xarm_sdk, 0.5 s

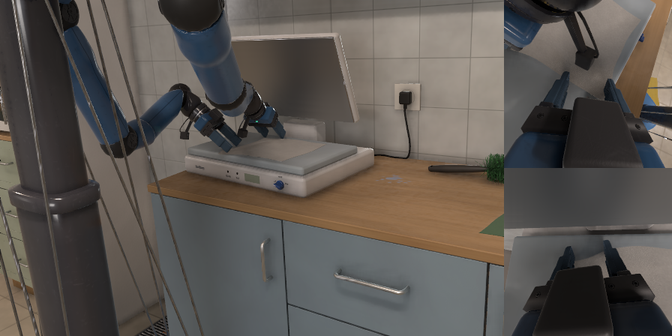R 759 121 104, 71 4 -70, 6 -100 0, 56. L 585 156 105, 22 -69 -69, -95 -30 0, 67. Camera -633 -892 485, 75 60 -28, 61 -79 -7
right.set_servo_cartesian([759.0, 121.2, 104.4, 179.7, -45.3, 3.7])
right.set_gripper_position(510)
left.set_servo_cartesian([585.1, 156.1, 104.7, -180.0, -46.5, -72.7])
left.set_gripper_position(608)

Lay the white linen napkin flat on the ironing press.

right.set_servo_cartesian([759.9, 120.4, 105.1, 180.2, -44.9, 3.5])
right.set_gripper_position(509)
left.set_servo_cartesian([526.3, 166.3, 103.9, -179.9, -46.1, -73.0])
left.set_gripper_position(609)
